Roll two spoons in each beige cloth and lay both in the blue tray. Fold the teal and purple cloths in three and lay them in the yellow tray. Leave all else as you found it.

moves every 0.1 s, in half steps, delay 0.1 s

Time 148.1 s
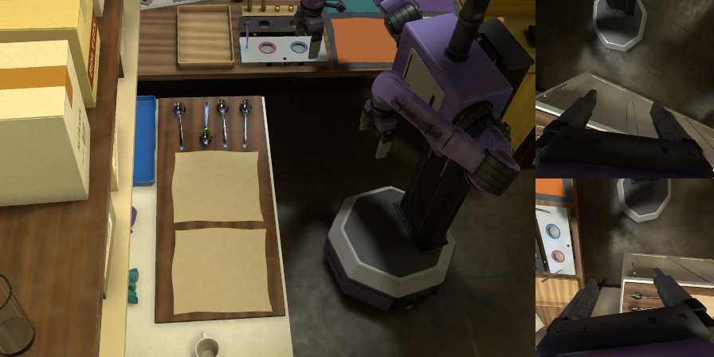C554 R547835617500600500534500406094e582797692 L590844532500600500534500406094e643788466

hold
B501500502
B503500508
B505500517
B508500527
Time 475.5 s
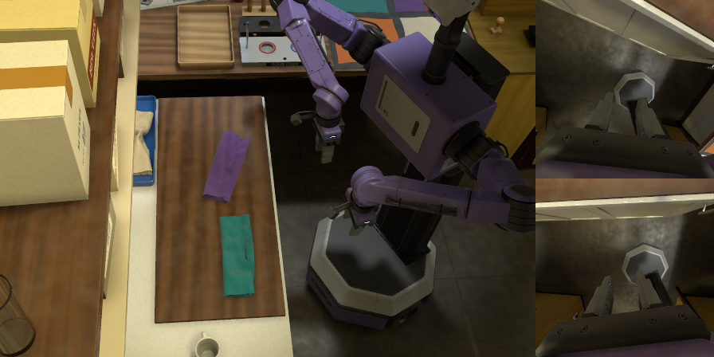C554 R556859536502599488481512598041e533789622 L567859477498599512482488598041e646790442

B500500418
B500500422
B499500428
L502500498 B499500434
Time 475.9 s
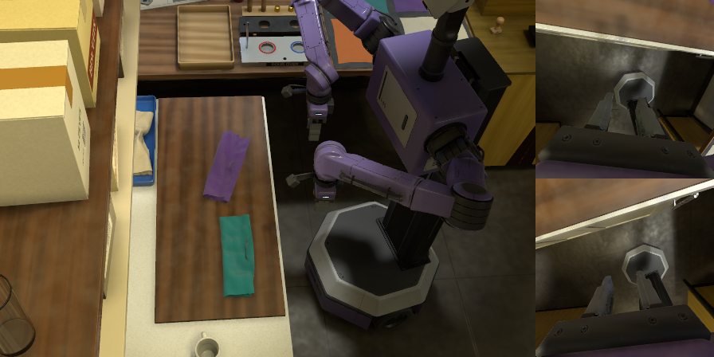C554 R551860556500599488504512599041e548789644 L548859496501599512504488599041e617790444

B500500441
B501500449
B500500459
L500500498 B500500470
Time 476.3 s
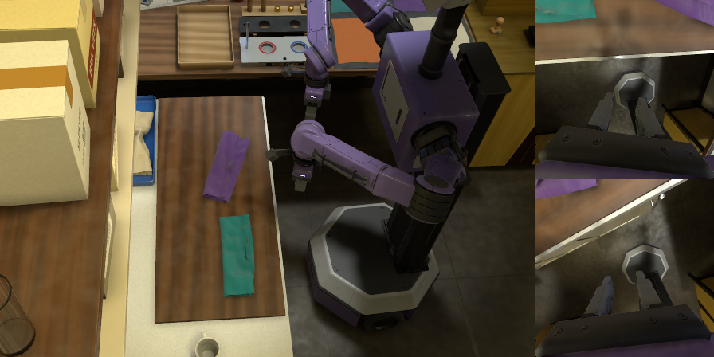C554 R550860569498599488518512598041e560789657 L539859510503599512519488597041e599790449

B500500480
B500500490
R500500496 L502500496 B505500498
B516500501
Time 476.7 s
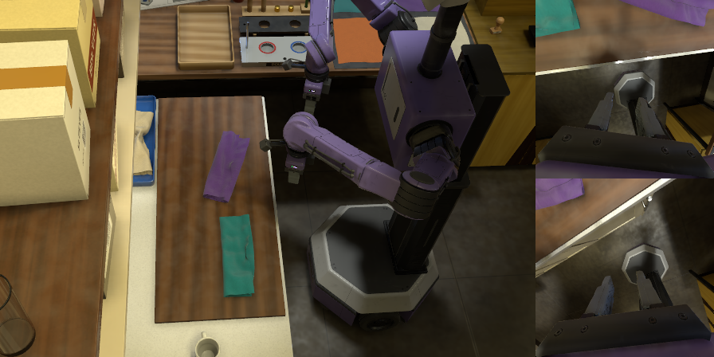C554 R550859572497599488522512597041e563789660 L537859514503599512523488597041e594790450

B531500501
B544500501
B555500501
B562500501
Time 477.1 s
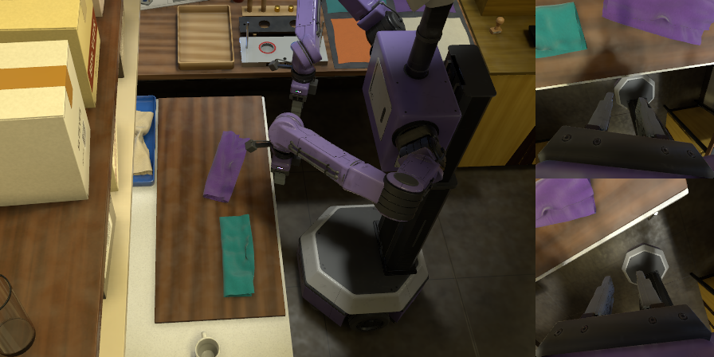C554 R533859571497599488522512597041e547789658 L521859512503599512522488597041e579790449

B565500500
B565500500
B561500500
B554500500
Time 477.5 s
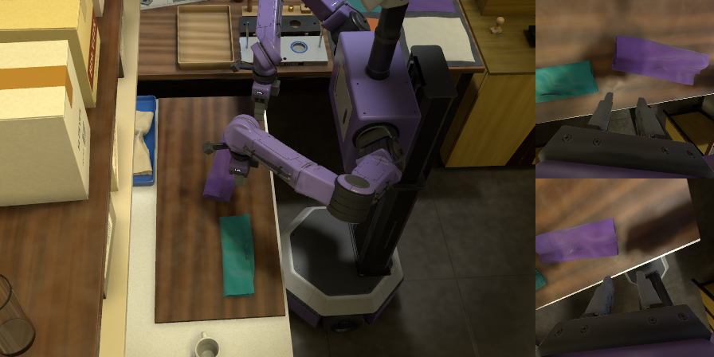C554 R507860568497599488522512597041e521789656 L494859510503599512522488597041e553790447

B543500500
B531500500
B516500500
hold
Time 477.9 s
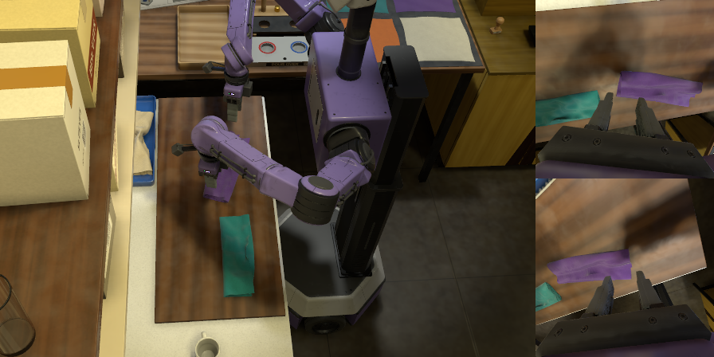C554 R492860567498599488522512597041e507789655 L479860509504599512522487597041e539790446

hold
hold
hold
hold
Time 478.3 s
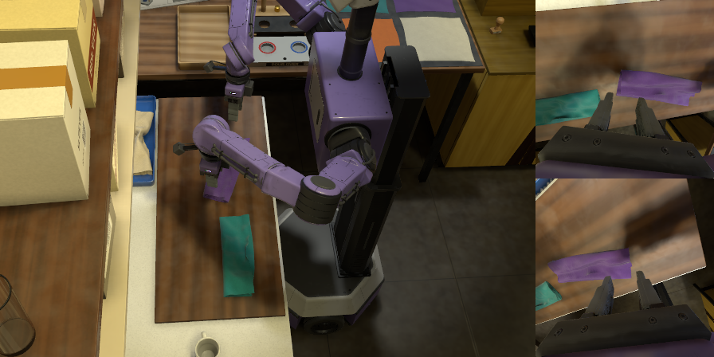C554 R494859567497599488522512597041e507789655 L481859509503599512522488597041e539790446

R496506498 L498506500498500500500
R500510498502500500503 L502510502498500500503
R502522496504498500500 L504522504496498500500
R500534494 L502534506496498500500
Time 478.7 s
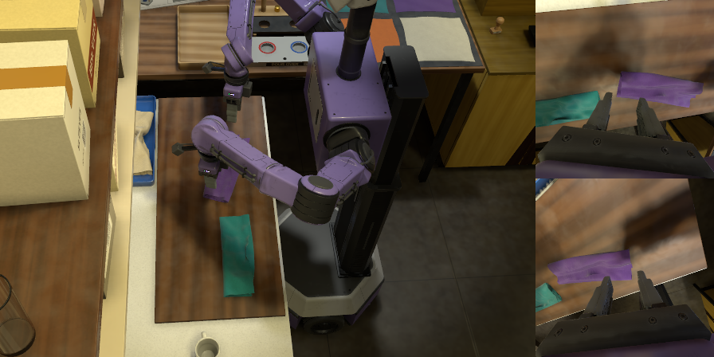C554 R493861567497599489522511597044e507789655 L481860509503599511522489597044e538790446

R495548490506498498500 L500550508496498500500
R493560488 L500560508496498502500
R493566488504500498500 L503568510496498502500
R495572490504498500503 L505572510496498502503
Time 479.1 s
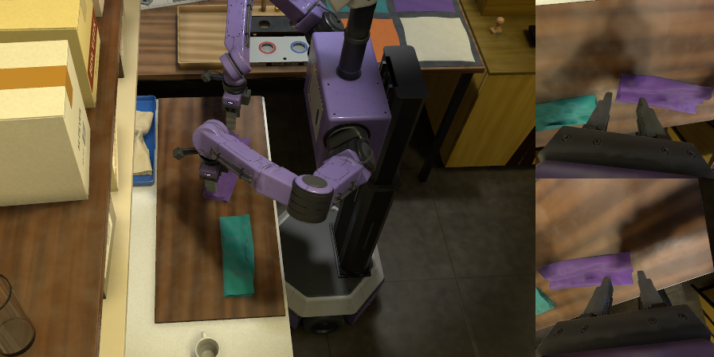C554 R493869566499600492521508597044e503791650 L481869511502600509521491597044e535792447

R497570490e472530474 L504572508
R498570492e473534478 L502570508
R498562494502500500500 L502564506498500500500
R498554496 L502554504
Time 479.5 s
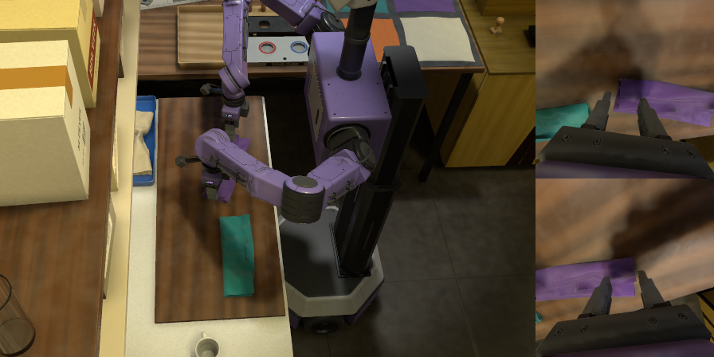C554 R492880564499600493520507598047e499795646 L481880512502600507521492598047e531794448

R500542498 L502542502
R500530500 L502528500
L502516500
L500508500
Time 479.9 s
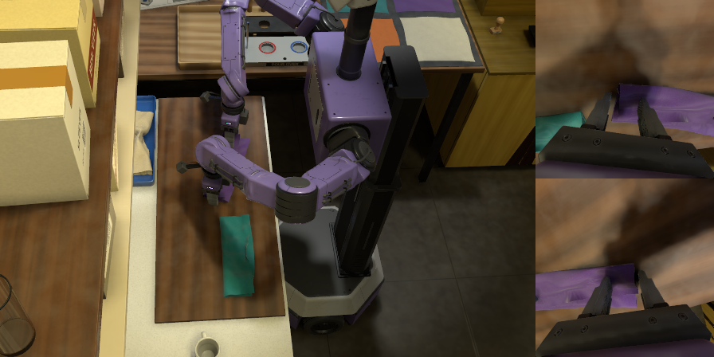C554 R492885564499600494521507598047e497798645 L482885512502600507521493598047e529796449

hold
R500504500
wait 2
R500504498498500500496 L500506502502500500496
R500506496 L500506506
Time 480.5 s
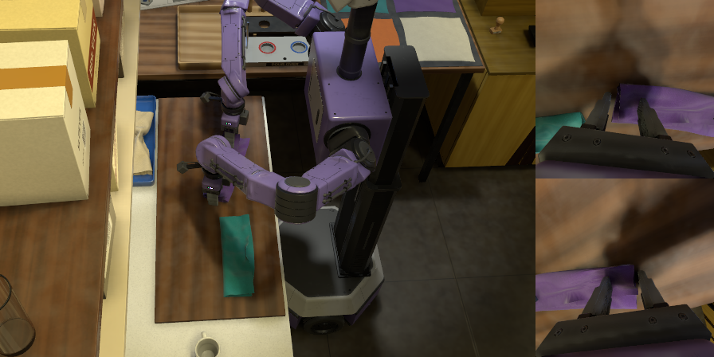C554 R492885564499600494521506598047e497798645 L482885512501600506521494598047e529796449

R498506492496500500496 L500506508504500498496
R497506490 L503506510506500498500
R497506488494500500496 L503506510506500498496
R497506488492500500500 L503506512508500498500
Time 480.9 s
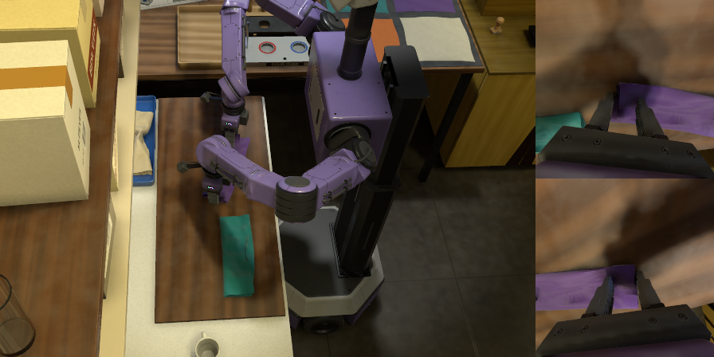C554 R492885564498600493520507598037e497798644 L482885513502600507521493598037e529796449

R495506488492500500496 L503506512508500498496
R495506488492500500500 L503506512508500498500
R495506486490500501496 L501506512510500497496
R495506484490500501500 L501506512510500497500
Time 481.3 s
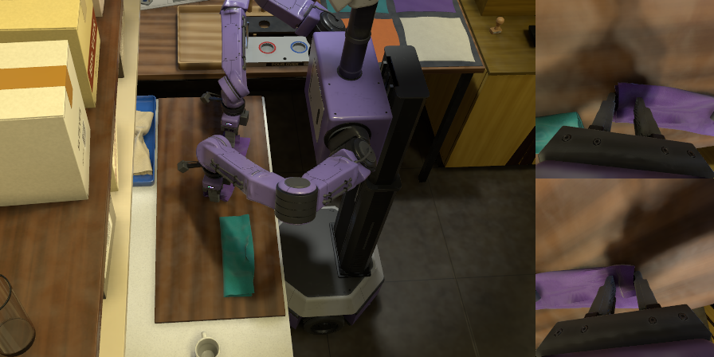C554 R492885563498600491521509597031e497798645 L482885514502600509521491597031e529797449

R495506486488500503496 L501506510512500497496
R495506486486500503500 L501506512514500497500
R495506486484500503496 L501506510516500497496
R495506484482500503500 L501508512516500497500
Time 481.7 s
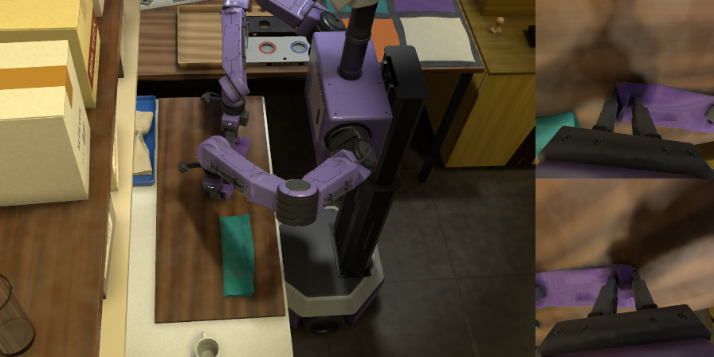C554 R492885561497599487521514597025e497799646 L483885515503599513520486597024e529798447

R495506486486500501496 L501508510514500497496
R493506486 L501508512
R493508488494500500496 L499508510508500498496
L499508510
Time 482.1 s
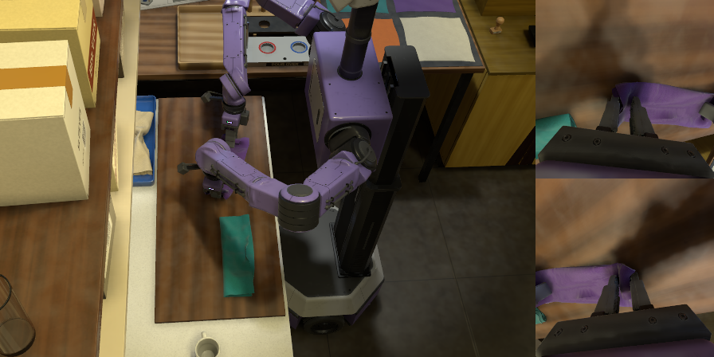C554 R492885560496598482521519596019e497800648 L483885516504598518520481596018e530800446

R494506492496500500496 L498508508504500498496
hold
R496506494496500500496 L498508502502500500496
hold
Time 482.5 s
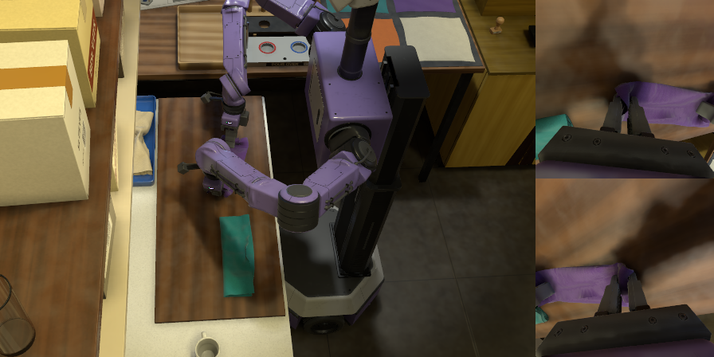C554 R491885560496598481521520596013e497800648 L483885517504598519520480596011e530800446

R496506498498500500497 L498506502502500500497
hold
R496506498498500500497 L498506500502500498497
hold
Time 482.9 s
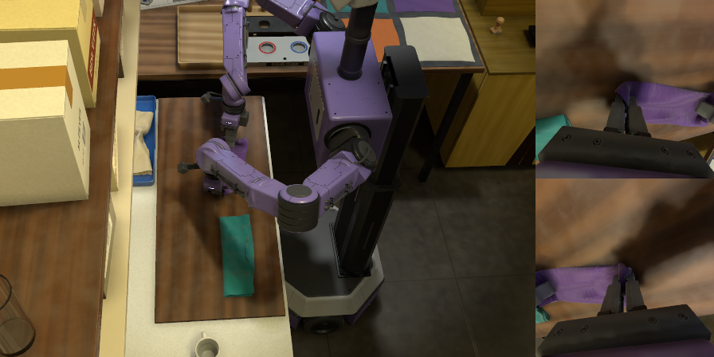C554 R491885560496598480521520596011e497800648 L483885517504598520520480596006e530800446

R498506498500500500497
L498506496500500500500
L498506496500500500497
hold
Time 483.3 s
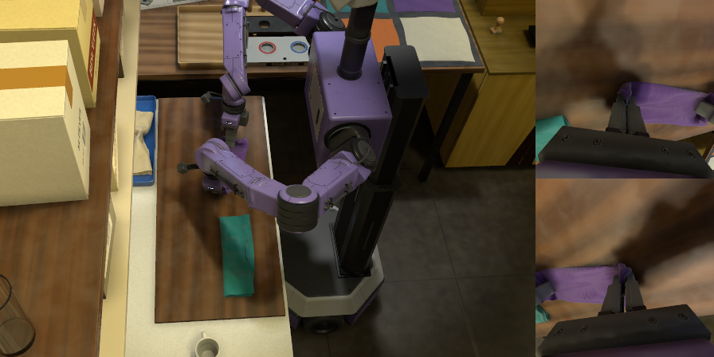C554 R491885560496598480521520596010e497800648 L483885517505598521520479596005e530800446

hold
L498506496498500500505
hold
hold
hold
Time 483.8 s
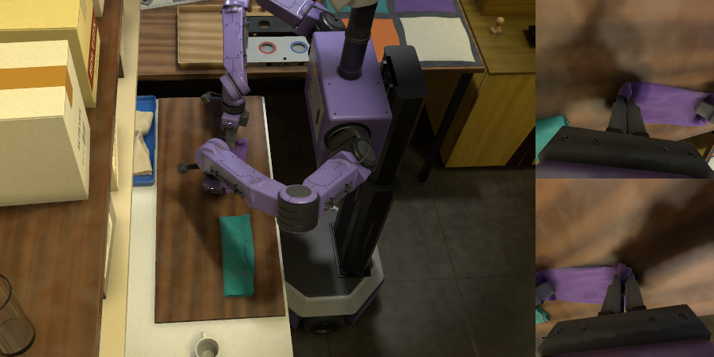C554 R491885560496598480521520596010e497800648 L483885517504598520520479596005e530800446

L498506496500500500500
hold
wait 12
R496492498e500506506 L496492498
R496478498 L496478498
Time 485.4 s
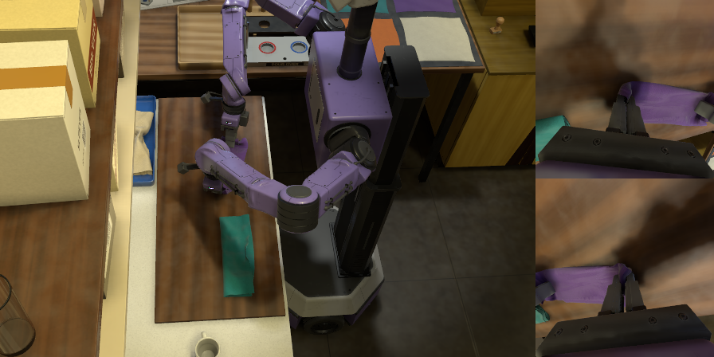C554 R491885560496598480521520596010e497800648 L483885517505598521520479596005e530800446

R494462498 L494464498
R494452502 L496452502
R492450506498498504500 L494450506500498506500
R485452511501496510500 L491452509501496510500
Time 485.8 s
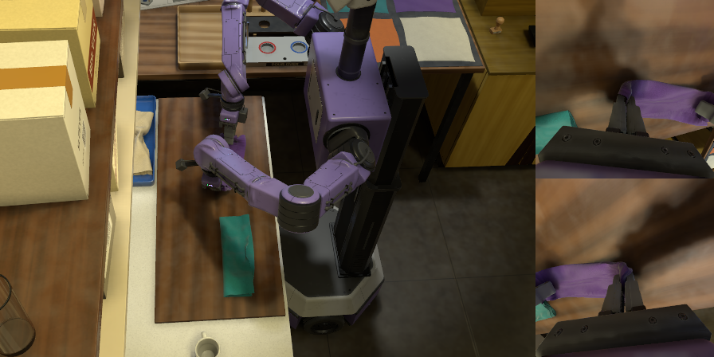C554 R490879559495598480521521596010e499798650 L482879517504598520520479596005e532798446

R473456518501492518500 L481454515501494518500
R457456525503490524500 L469456524501492522500
R442458536504490526500 L456458535502490526500
R431462544502490528500e525500545 L445462544502490528500
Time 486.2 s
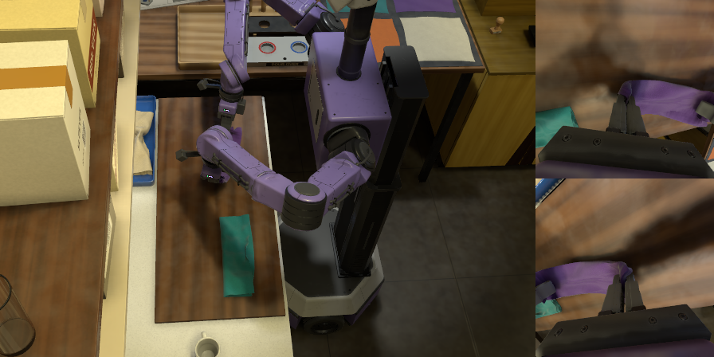C554 R485872563486597480514521597010e502795654 L478872520493598521518481596005e533795446

R421468549502490528500e523508547 L437468548502490530500
R417476549502490528500e521512545 L433474548502490530500
R417484545504490530500e516516537 L433482544502490530500
R418490541504490530500 L434488540502488530500
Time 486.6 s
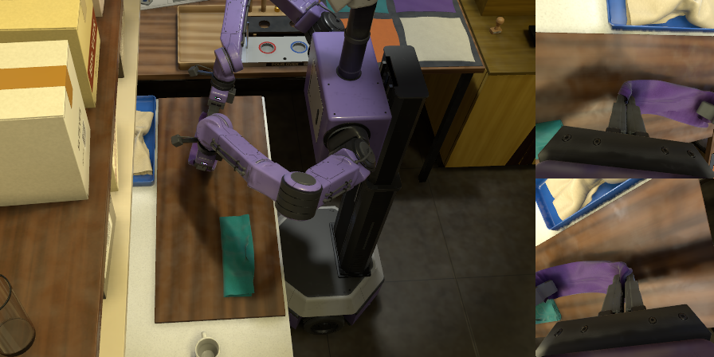C554 R473867570473594480506522597010e506796660 L468868527477595520516483597005e529792451

R420494539504490530500 L436492536502490530500
R420494537504490530500 L436494534502490530500
R422496535504490528500 L438496532502490530500
R424496531504490528500 L438496530502488530500
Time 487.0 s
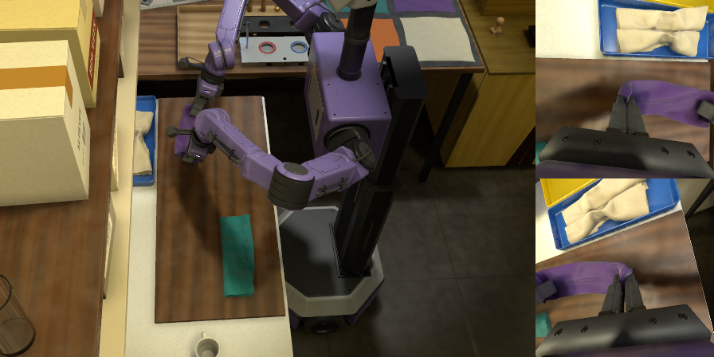C554 R460867576460589480497521598010e507799665 L458867533462590519513485598005e525791456

R426498529502490528500e503528520 L442496528502488528500
R427498525502490530500 L443498526502490528500
R433498522502490530500 L447498523502490528500
R437498522502490530500 L451498521502490530500
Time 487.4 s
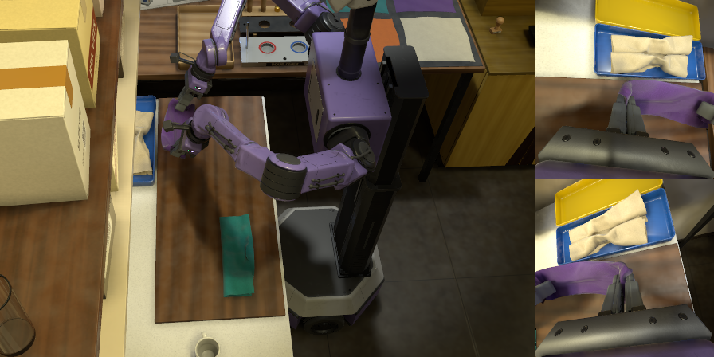C554 R449866580448583478489518598010e508803668 L449866537448583517509485598005e521790462

R443498518504490530500 L457498519502490530500
R449498515502492528500 L465498516502490528500
R465500510501494520500 L477500511501492522500
R480500505501496512500
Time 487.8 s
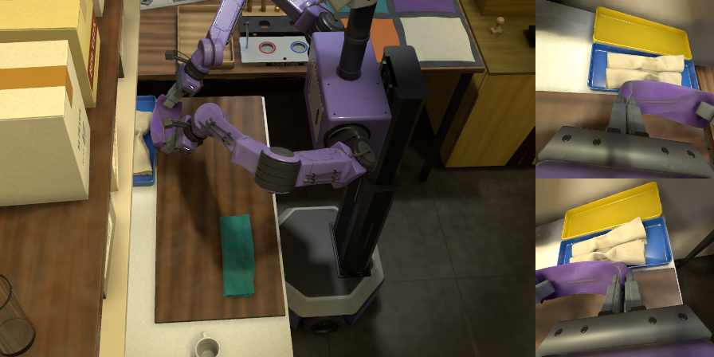C554 R441866582438575477482515597010e508806669 L443866539435575515506486599005e518790466

hold
hold
hold
hold
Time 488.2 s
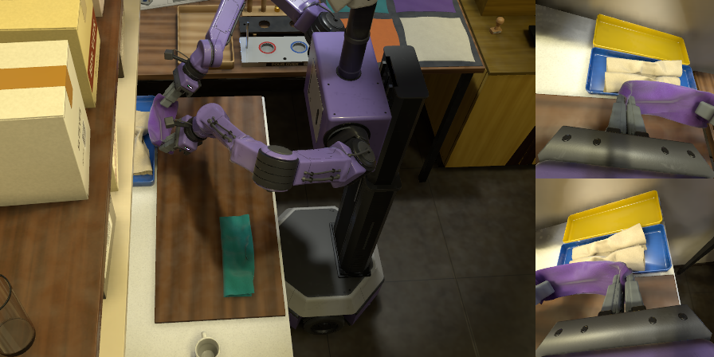C554 R440866582436573476480514597010e508806670 L443866540433573514506486599005e517790466

hold
hold
hold
hold
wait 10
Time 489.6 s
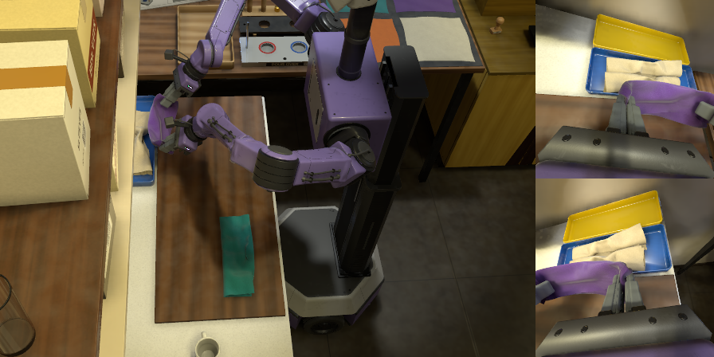C554 R440866582436573476480514597010e508806670 L443866540433573514506486599005e517790466

hold
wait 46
R488500501500500502500 L486500499
R474500500 L472500500
R458502501500500504500 L458500499500500502500
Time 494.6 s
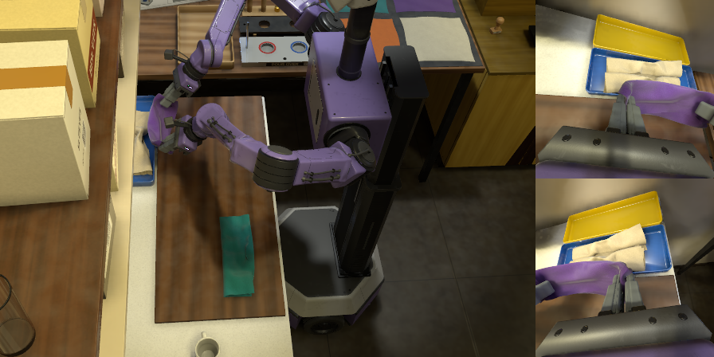C554 R439866582436573476480514597010e508806669 L441866540433573514506486599005e517790467

R448502499e483512485 L448500499500500504500
R440502500500500504500 L442500498500500506500
R436500498498500506500 L436500498
R430498498 L430498498498500506500
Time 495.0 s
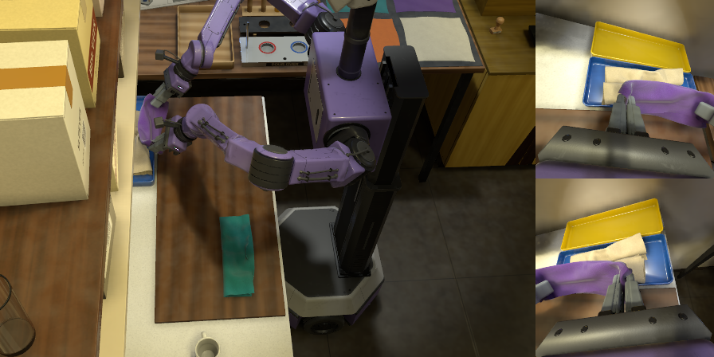C554 R430866582434572476480514597010e505807667 L433866539432571514506486599005e514792469

R426498499498500506500 L426500499498500506500e476514530
R420498499500500506500 L422498499498500508500
R418500497498500508500 L418500497500500508500
R416500497498500508500e472514462 L416500495500500508500
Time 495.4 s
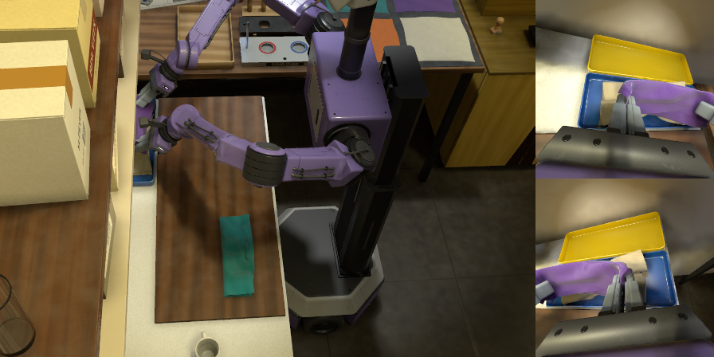C554 R418866582432570476480513597010e502808662 L421866539429569514506487599005e510795473

R414500495498500508500e472520462 L414500495500500508500
R412502495 L411502493
R412508495500500506500 L410506496
R412516495 L412514495500500504500
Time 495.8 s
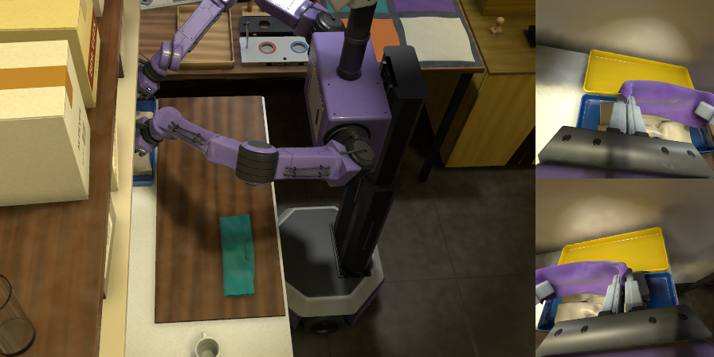C554 R404867581430567476479513597010e497811656 L408867538427567514507487599005e506800478

R416522495 L415522493
R422530495500500500500 L422528495500500500500
R430534494500500496500e472538442 L430534494500500496500
R440542496501500490500e474544439 L438540496500500492500
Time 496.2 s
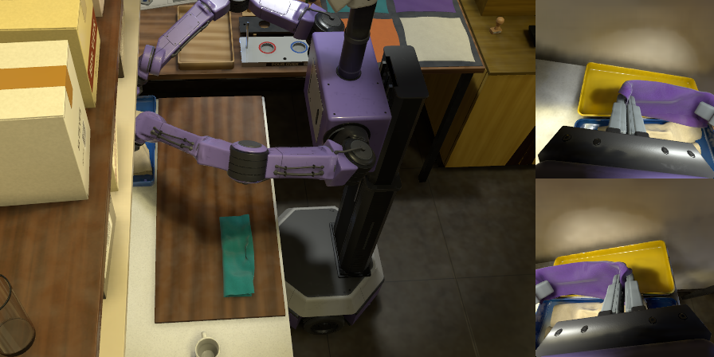C554 R392871580430567476479513597010e493815647 L395871538427567514507487599005e501809485

R448548497501500486500e476550437 L448548495501500486500
R458552499501500480500 L458550497501500482500
R468552498501500476500 L468550498503500476500
R478548497500500474500 L476548499502500474500
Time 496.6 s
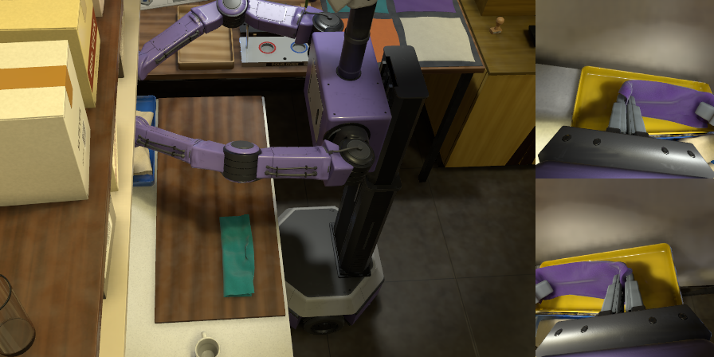C554 R384878580437574476480514597010e489823637 L387878537434573514506486599005e498820494

R486544497503500476500 L484544499503500476500
R492532498501500482500 L492532500501500482500
L498518500501500490500
hold
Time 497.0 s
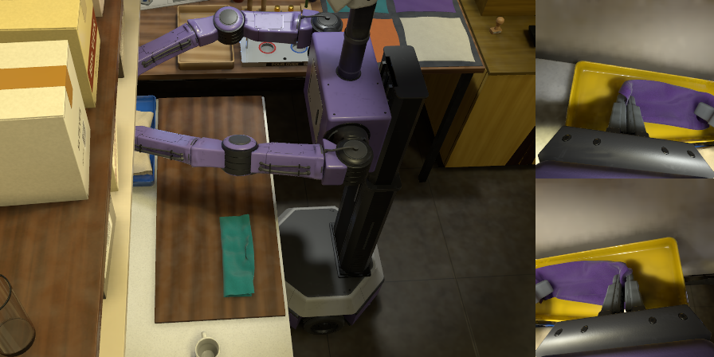C554 R382884580445580477482516597010e488828627 L385884537442580515504485599005e498830508

hold
hold
hold
hold
hold
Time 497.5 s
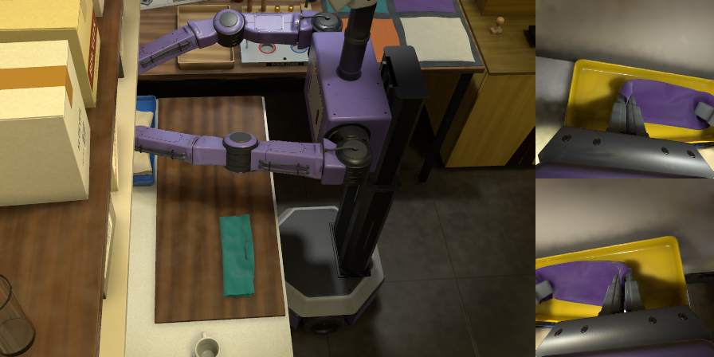C554 R382884580446581477482516597010e488828626 L385884537443581515504484599005e498831509

hold
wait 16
R500500504 L500500496500500500510
R500500508500500500511 L500500492500500500516
R499498512 L501498488
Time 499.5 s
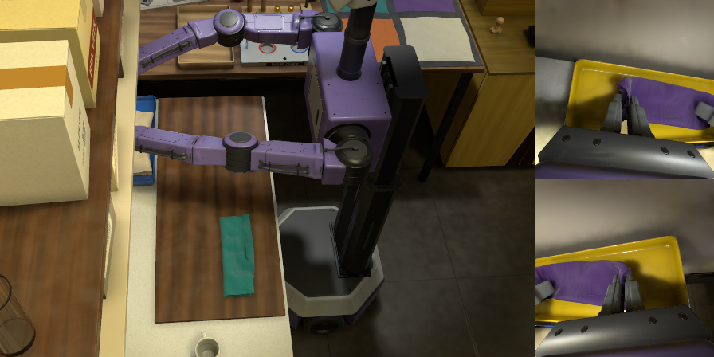C554 R382884580446581477482516597020e488828627 L385884537443581515504484599021e498830509

R499498512500500500511 L501498486500500500510
R499496514 L501496484
R499498514500500500511 L501498484500500500511
R499498514 L501498486
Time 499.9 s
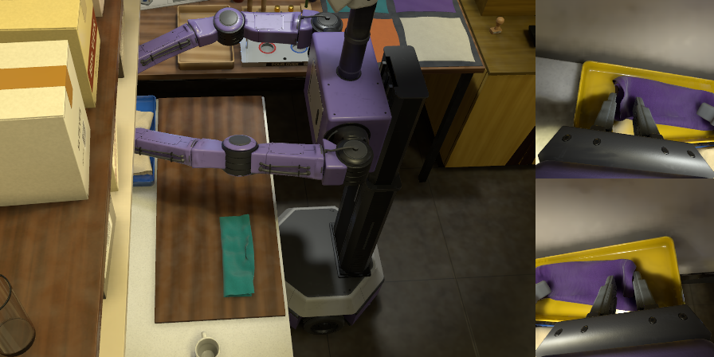C554 R382884582446581477482516597042e488828628 L385884534443581515504484599042e498829505

R499496514500500502500 L501498486500500502500
R503488514500500506500 L503488488498500506500
R509478511501500512500 L509478489499500510500
R515468511499500514500 L517468491499500514500
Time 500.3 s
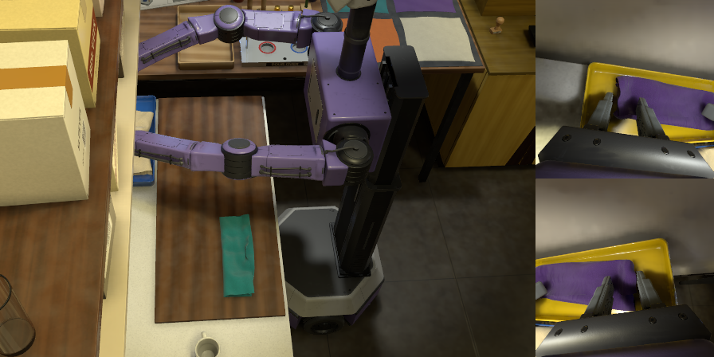C554 R382883584444579477482515597042e488826632 L386882532441579514504485599042e497826499

R521460509499500516500 L524462493499500516500
R527458508497500516500 L530460494499500518500
R531460508499500518500e518462563 L532460496499500518500
R530464506499500518500e520470559 L532464498499500518500
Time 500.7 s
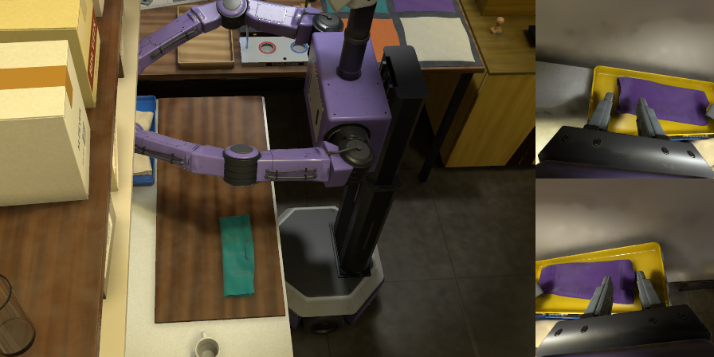C554 R385877586437574477481514597042e491820642 L389876531434574514505487599042e499817488

R528470504499500516500e519474549 L528470500501500516500
R520480501499500512500 L520480501
L512490501500502506500
hold
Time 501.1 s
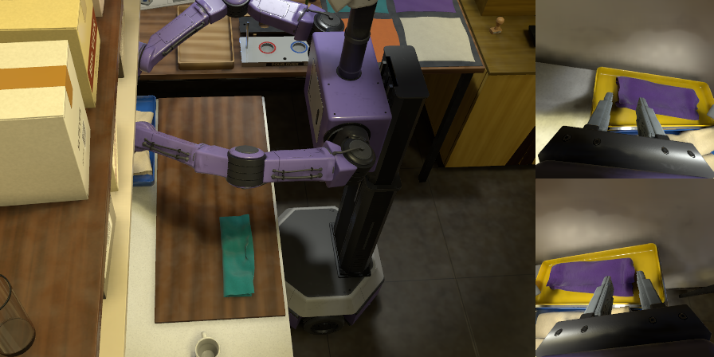C554 R389873586431569476480513597042e493817648 L393872531429569514506487599042e501811482

R500500500
L500500500500500500500
hold
hold
R514492499 L514494497
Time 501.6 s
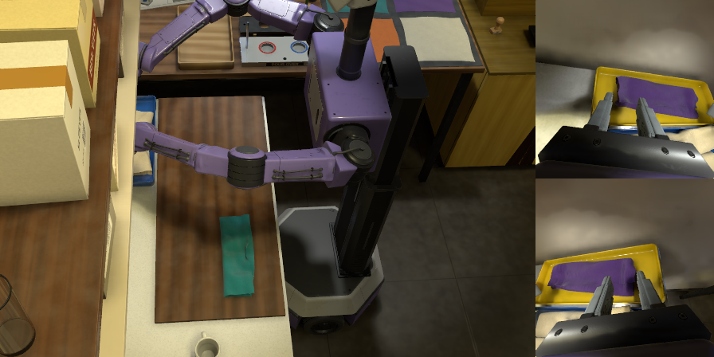C554 R389873586431569476480513597042e493817648 L393872531428568514507487599042e501811482

R528486496 L526488492e513472481
R546480493 L539482488
R555476489 L549478485
R565478484 L559480480
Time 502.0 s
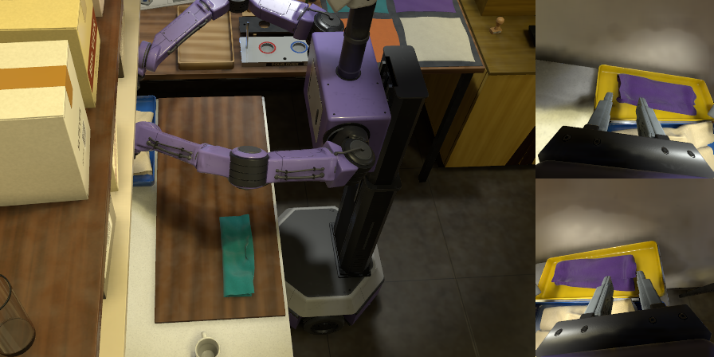C554 R394870585431568476480513597042e495814651 L398870530428568514507487599042e504806479

R569482478e520478531 L563482474
R576486469e518480527 L568486466
R582486459e513484519 L574486461
R587486449500502492500 L579488453
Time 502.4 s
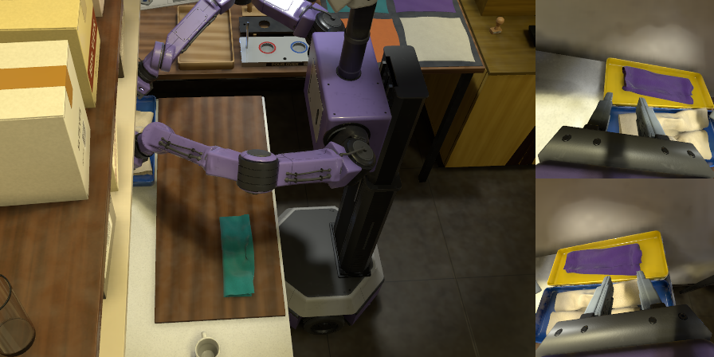C554 R406868581431568476480513597042e497810656 L408868526428568514507487599042e509800470

R592488440501504486500 L585490447500500498500
R594492434503506478500 L586492441500502492500
R596496430503506476500 L586496437497504484500
R598500426502508474500e491468456 L586498431497504476500
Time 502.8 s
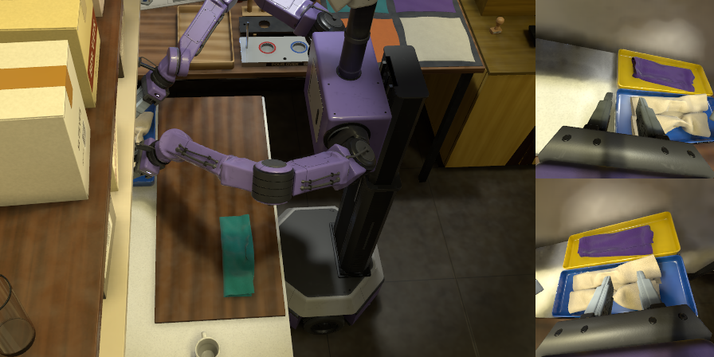C554 R420866572437574478483514598042e498805653 L421866517430570514507487599042e519796459

R599500424502508474503 L588500428496504472503
R601500422504508474500 L589500424496504470500
R601500418504506474500 L589502422496506470500
R601502414504506474500e492470430 L589502418496506472500
